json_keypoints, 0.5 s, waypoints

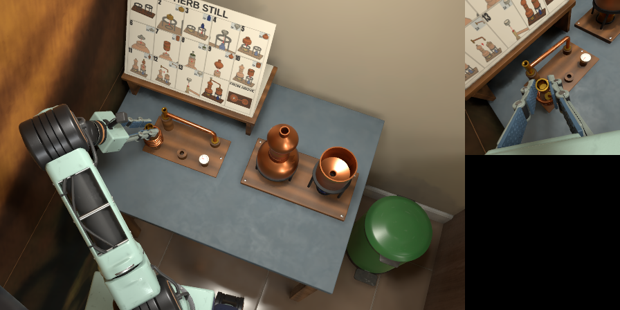R 532 170 146, 48 -48 -73, -71 -71 0, 25. Base. Camera -2 -159 1416, 36 6 -93, 16 -99 0
{"arm": {"points": [473.6, 228.3, 233.6, 547.4, 186.1, 146.0, 515.8, 154.5, 146.0]}, "base": [0.0, 0.0, 0.000]}

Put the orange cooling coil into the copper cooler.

{"arm": {"points": [473.6, 228.1, 246.7, 538.6, 177.3, 159.0, 524.5, 163.2, 159.0]}}
